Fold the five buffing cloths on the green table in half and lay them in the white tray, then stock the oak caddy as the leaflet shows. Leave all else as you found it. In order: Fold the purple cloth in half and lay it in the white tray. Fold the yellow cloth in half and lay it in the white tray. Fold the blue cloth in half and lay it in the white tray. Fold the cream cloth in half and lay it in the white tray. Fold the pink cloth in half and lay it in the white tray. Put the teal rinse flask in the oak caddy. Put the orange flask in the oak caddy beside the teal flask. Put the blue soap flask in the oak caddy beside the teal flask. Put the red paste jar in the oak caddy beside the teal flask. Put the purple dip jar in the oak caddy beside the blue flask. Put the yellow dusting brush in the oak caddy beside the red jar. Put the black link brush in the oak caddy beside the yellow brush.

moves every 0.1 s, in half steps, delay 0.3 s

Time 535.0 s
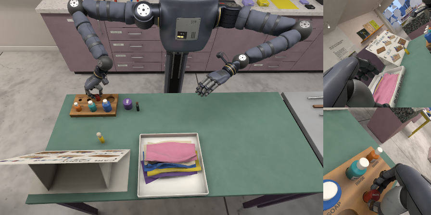C553 R418689411504600502405504470017t516529624i524562625m506562625r490543556l478541551e403602479 L560654391456584468571554545065t515493624i521413626m504413625r488412621l473411609e670604443

R500514502
R500512502
R500508500
hold
R502502500
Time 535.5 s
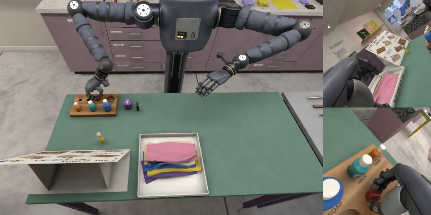C553 R418693411504600502405504470017t516529624i524562625m506562625r490543556l478541551e403603477 L560654391456584468571554545065t515493624i521413626m504413625r488412621l473411609e670604443

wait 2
Rt501507498i499496499m500497499
Rt500499500i500499500m500499500
Rt500498500i500502500m500502500
Rt500498500i500503500m500503500
Rt500497500i500504500m500504500
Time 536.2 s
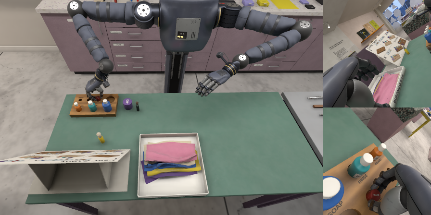C553 R418694411504600502405504470017t516529624i524562625m506562625r490543556l478541551e403603477 L560654391456584468571554545065t515493624i521413626m504413625r488412621l473411609e670604443

Rt500494500i500507500m500508500r500499502l500499502
R500500500t500496500r500500504l500499504
Rr500499503l500499503
Rr500498506l501499505
hold
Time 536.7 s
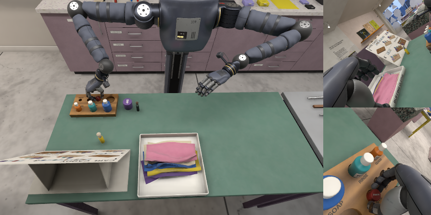C553 R418694411504600502405504470027t515525624i524567625m507567625r490543556l478541552e403603477 L560654391456584468571554545065t515493624i521413626m504413625r488412621l473411609e670604443

Rr500500503l501499504
Rr500500502l500500502
Rr500500502
Rl500500501
hold
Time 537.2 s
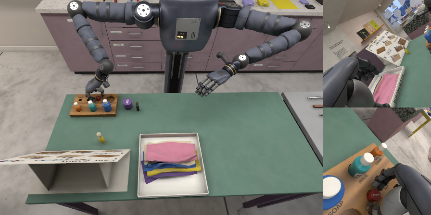C553 R418694411504600502405504470034t515522624i524571625m507571625r490541564l479539558e403603477 L560654391456584468571554545065t515493624i521413626m504413625r488412621l473411609e670604443

R500498500
R500492500
R500486500
R500478500
R504476501t500498500i500502500m500501500
R510480502
R528484502500500502500t500493500i500506500m500506500
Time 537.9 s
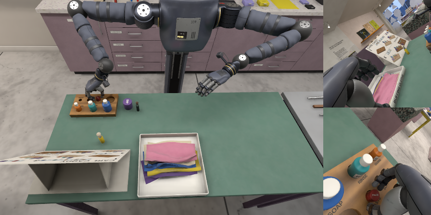C553 R418692411504600502405504470034t515522624i524571625m507571625r490541566l479539560e403603477 L560654391456584468571554545065t515493624i521413626m504413625r488412621l473411609e670604443

R549488500499500506500
R566494500499500506500t500493500i500507500m500507500
R569496501499500504500t500494500i500506500m500506500
R568498498t500494500i500506500m500506500
R564500498t500494500i500506500m500506500
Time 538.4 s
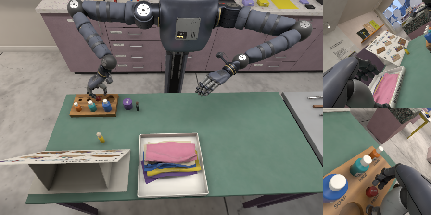C553 R424687411502600501405502470044t515517624i524576625m507576625r490541566l479539560e403603476 L560654391456584468571554545065t515493624i521413626m504413625r488412621l473411609e670604443

R560502497500498500500t500494500i500506500m500506500
R559502494t500495500i500505500m500505500
R557502492t500496500i500504500m500504500
R555502492500498500500
R550502486e520532447
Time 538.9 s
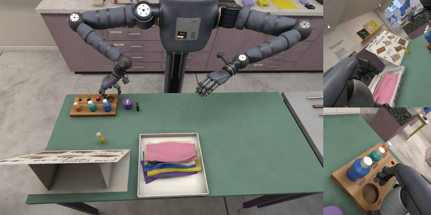C553 R442687411500600500405500470062t515508624i524586625m507585625r490541566l479539560e404613463 L560654391456584468571554545065t515493624i521413626m504413625r488412621l473411609e670604443

R545504483500496500500e521526449
R539504482
R533504481500496500500
R522502482
R513502488500498500500
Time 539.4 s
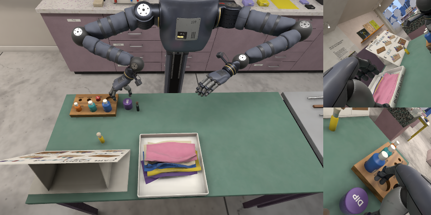C553 R456687408500600500405500468070t515504624i524589625m507589625r490541566l479539560e409623449 L560654391456584468571554545065t515493624i521413626m504413625r488412621l473411609e670604443

R507500495
R502500498
hold
R500500500
hold
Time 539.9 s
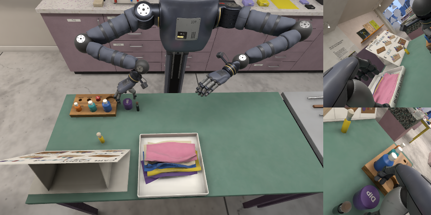C553 R462688404500600500406500466070t515504624i524589625m507589625r490541566l479539560e413626443 L560654391456584468571554545065t515493624i521413626m504413625r488412621l473411609e670604443

R500502500
R500504500
R500508500
R500514500
R500520500
R500520500
R500516498
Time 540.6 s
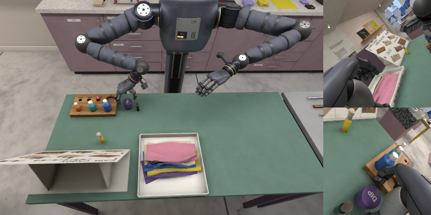C553 R462689404500600500406500466070t515504624i524589625m507589625r490541566l479539560e413627443 L560654391456584468571554545065t515493624i521413626m504413625r488412621l473411609e670604443

R500510498
R500506500
hold
hold
hold
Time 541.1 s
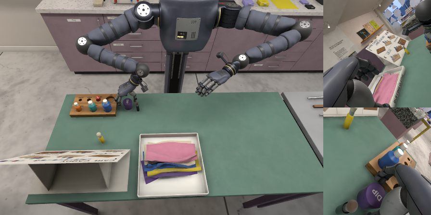C553 R462694404500600500406500466070t515504624i524589625m507589625r490541566l479539560e414629442 L560654391456584468571554545065t515493624i521413626m504413625r488412621l473411609e670604443

Rt500505500i500495500m500495500
hold
Rt500505500i500495500m500495500
Rt500504500i500495500m500495500
Rt500504500i500495500m500495500
Rt500504500i500495500m500495500
Rt500504500i500495500m500495500
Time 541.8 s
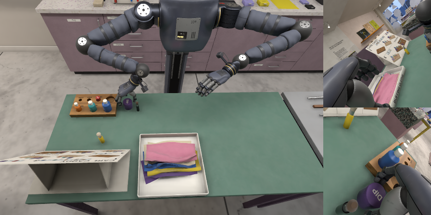C553 R462694404500600500406500466061t515509625i524585625m507585625r490541566l479539560e414629442 L560654391456584468571554545065t515493624i521413626m504413625r488412621l473411609e670604443

Rt500504500i500495500m500495500
Rt500504500i500495500m500495500
Rt500502500i500499500m500499500
Rt500509499i499496499m500497499r500500499l500500498
Rt501516498i499494499m500494498r500500497l501500497
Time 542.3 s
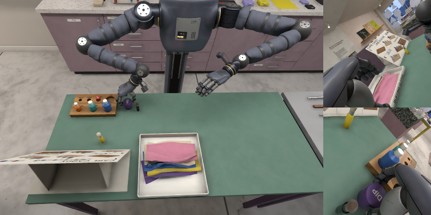C553 R462694404500600500406500466048t515514625i524577626m507577626r490541566l479539560e414629442 L560654391456584468571554545065t515493624i521413626m504413625r488412621l473411609e670604443

Rt501518497i499492499m499492498
Rt501518497i499490499m499490498r500500497l501501497
Rt501518497r500500497
Rl500500498
Rr500500497l500500498
R500496500
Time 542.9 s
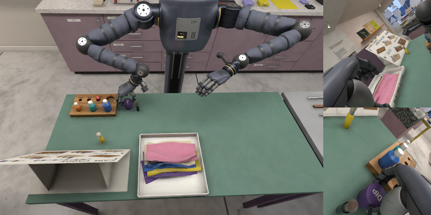C553 R462694404500600500406500466045t515516624i524576625m506576625r490540563l479539556e414629442 L560654391456584468571554545065t515493624i521413626m504413625r488412621l473411609e670604443

R500492500r500501497l500501498
R498484502
R497476503
R494474507r499501498l500501498
R487476512
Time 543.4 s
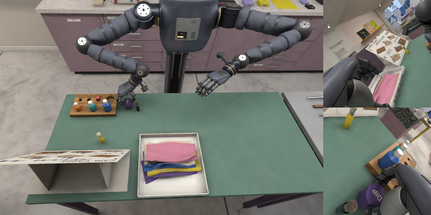C553 R462693404500600500406500466045t515516624i524576626m506576626r490541559l479540553e414628442 L560654391456584468571554545065t515493624i521413626m504413625r488412621l473411609e670604443

R472480516
R456484525
R447488527
R445492525500498500500
R447496519500496500500
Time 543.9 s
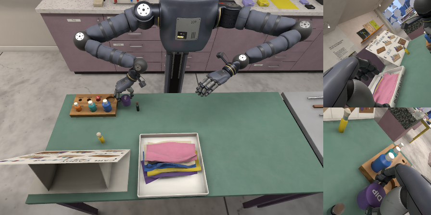C553 R458687406500600500406500466045t515516624i524576626m506576626r490542556l478542551e411624447 L560654391456584468571554545065t515493624i521413626m504413625r488412621l473411609e670604443

R446500511500494500500
R450500505500492500500
R454500502500490500500
R465502501500490498500
R476502499501494496500
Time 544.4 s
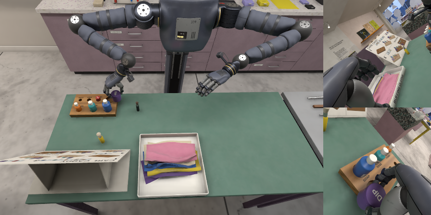C553 R443686412500600500407500463045t515516624i524576626m506576626r490542556l478542551e404612464 L560654391456584468571554545065t515493624i521413626m504413625r488412621l473411609e670604443

R484502499503496497500
R492502498503496497500
R496500499
hold
Rt500518496m501491497r500501500
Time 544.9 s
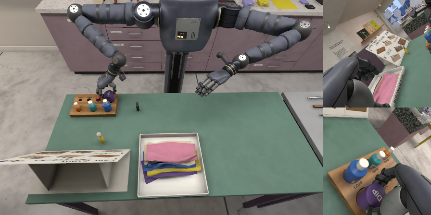C553 R435686412502600501410502456045t515516624i524576626m506576626r490542556l478542551e403605473 L560654391456584468571554545065t515493624i521413626m504413625r488412621l473411609e670604443

hold
hold
R500500498498500500500
R500500498498500502500
R500502500498500502500
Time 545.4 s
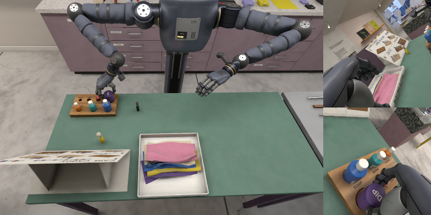C553 R434687412503600502410503456045t515516624i524576626m507576625r490542556l478542551e403605474 L560654391456584468571554545065t515493624i521413626m504413625r488412621l473411609e670604443

R500504500498500502500
R500506500
R500508500
R500510500
R500512502
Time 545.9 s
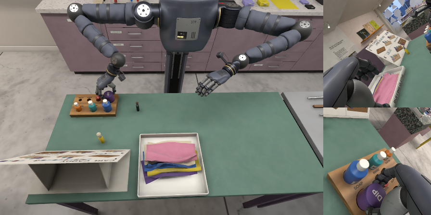C553 R434687411502600500410502456045t514516624i524575626m507576625r490543556l478542551e403605474 L560654391456584468571554545065t515493624i521413626m504413625r488412621l473411609e670604443

R502512502
R502514500
R500512500
R500510500t502518497
hold
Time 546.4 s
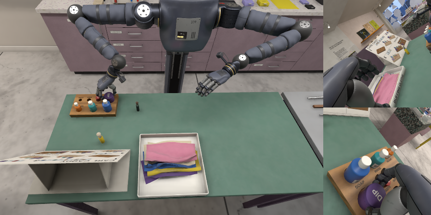C553 R434690411502600500410502456045t514516624i524575626m507576625r490543556l478542551e403606472 L560654391456584468571554545065t515493624i521413626m504413625r488412621l473411609e670604443

hold
hold
Rt501514499i499494499m500494499
Rt500505500i500498500m500498500
Rt500499500i500501500m500501500
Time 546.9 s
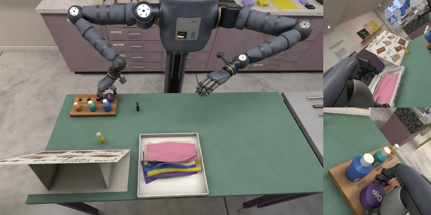C553 R434692411502600500410501456045t515515624i524575626m507575625r490543556l478542551e403607472 L560654391456584468571554545065t515493624i521413626m504413625r488412621l473411609e670604443

Rt500498500i500502500m500502500
Rt500497500i500504500m500503500
Rt500496500i500504500m500504500
Rt500495500i500507500m500506500r500500503l500499504
R500500500t500498500m500505500r500499504l500499503
Rr500498507l501498505
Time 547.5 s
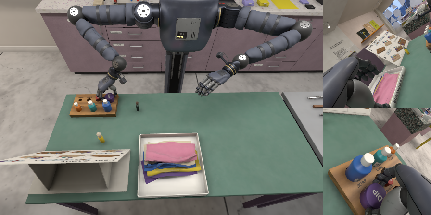C553 R434692411502600500410502456050t515512624i524577626m507578625r490543556l478542551e403607471 L560654391456584468571554545065t515493624i521413626m504413625r488412621l473411609e670604443

Rr500499504l500500503
Rr500501503l500500503
Rr500500502l500500503
Rr500500502l500500502
hold
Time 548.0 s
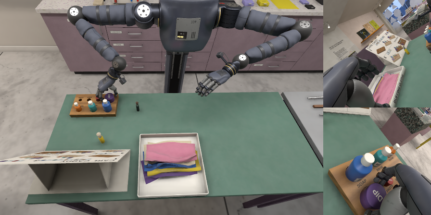C553 R434693411502600500410502456060t515509624i524584626m507584625r490541562l478540556e403607471 L560654391456584468571554545065t515493624i521413626m504413625r488412621l473411609e670604443

Rr500499501l501500501
Rr500499501
R500496500
R500492500r500500501l500499501
R500484500
R500474500
R496464499500502500500
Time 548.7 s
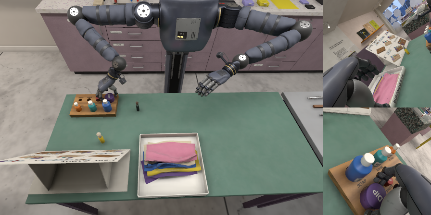C553 R434692411502600500410502456060t515509624i524584626m507584625r490540565l479540559e403607472 L560654391456584468571554545065t515493624i521413626m504413625r488412621l473411609e670604443

R488458499500506502500t500501500
R478454497502508502500t501506500i499498500m499498500r500500499l501500499
R475452491502510502500t500504500i500497500m499497500r500499500
R478458479t500504500i500498500m500498500r500500499
R483468466t500508499i500495499m500495499r500500498l500501498
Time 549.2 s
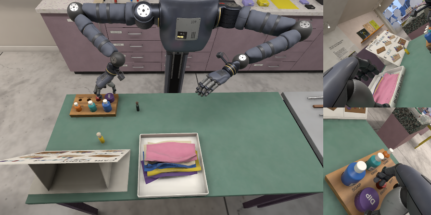C553 R433684411501600500409501458060t515509624i524584626m507584625r490540566l478539560e403604475 L560654391456584468571554545065t515493624i521413626m504413625r488412621l473411609e670604443

R485476448t500501500i500499500m500499500r500500501l500500501
R484480433t500505500i500496500m500497500r500501500l500500499
R485488429t500498501m500499501r500500501l500500501
R487494428t500504500m500498500
R496498423t500499500r500500501l500500501
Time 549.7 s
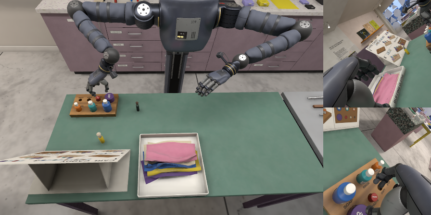C553 R427674403500600500408500462047t515517624i524579625m506579624r490540565l479539558e403604475 L560654391456584468571554545065t515493624i521413626m504413625r488412621l473411609e670604443

R508500418
R517500412498498502500t500499500i500499500m500498500e519530422
R522500411498496502500m500501500e523522423
R523498413t500505500i500497500m500499500r500500499
R526500418500498500500t500501500i500499500m500501500r500499500
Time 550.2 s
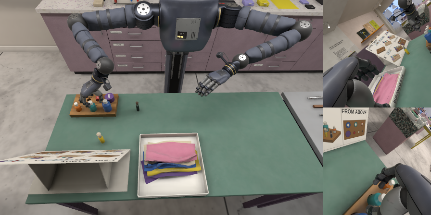C553 R426672383501600501408501462045t515518624i524577625m506578625r490540566l479539559e405613459 L560654391456584468571554545065t515493624i521413626m504413625r488412621l473411609e670604443

R524500426t500506499i500497500m500497500r500500499l500500499
R520502437t500498500i500501500m500499500r500500501l501500500
R515506448498498502500i500501500
R511512459i500501500l500500501
R509520469
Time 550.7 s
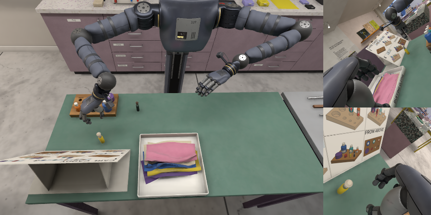C553 R432672359500600501409501460041t515520624i524575625m506577625r490540566l479539559e413619439 L560654391456584468571554545065t515493624i521413626m504413625r488412621l473411609e670604443

R507526477500500500500
R505522487
R501514494
hold
R500500500
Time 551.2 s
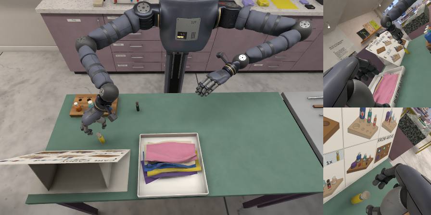C553 R435677348500600500409500459042t515518624i524575625m506576625r490540567l478539560e419623430 L560654391456584468571554545065t515493624i521413626m504413625r488412621l473411609e670604443

hold
hold
R500504498
R500512498
R500522500
R500532500
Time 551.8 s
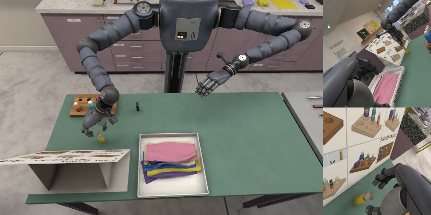C553 R435679348500600500409500459042t515518624i524575625m506576625r490540567l478539560e420624429 L560654391456584468571554545065t515493624i521413626m504413625r488412621l473411609e670604443

R500536500
R502536500
R500536500
R500536500e505506497
R500526500
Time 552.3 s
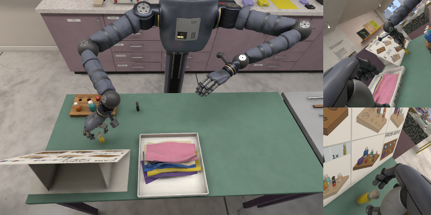C553 R435685347500600500409500459042t515518624i524575625m506576625r490540567l478539560e421626429 L560654391456584468571554545065t515493624i521413626m504413625r488412621l473411609e670604443

R500514500
hold
hold
hold
Rt500505500i500495500m500496500
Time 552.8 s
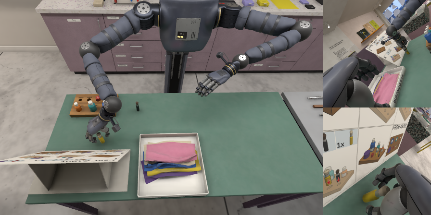C553 R436693347500600500409500459042t515518624i524575625m506576625r490540567l478539560e422628428 L560654391456584468571554545065t515493624i521413626m504413625r488412621l473411609e670604443

hold
Rt500505500i500495500m500496500
Rt500504500i500495500m500496500
Rt500504500i500495500m500496500
Rt500504500i500495500m500496500
Rt500504500i500495500m500496500
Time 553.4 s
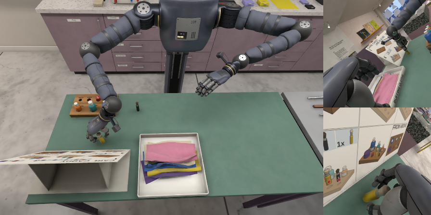C553 R436693347500600500409500459033t515523624i524570625m506572625r490540567l478539560e422628428 L560654391456584468571554545065t515493624i521413626m504413625r488412621l473411609e670604443

Rt500504500i500495500m500496500
Rt500505500i500494500m500496500
Rt500505500i500494500m500496500
Rt500505500i500494500m500496501
Rt500500499i500499499m500496500
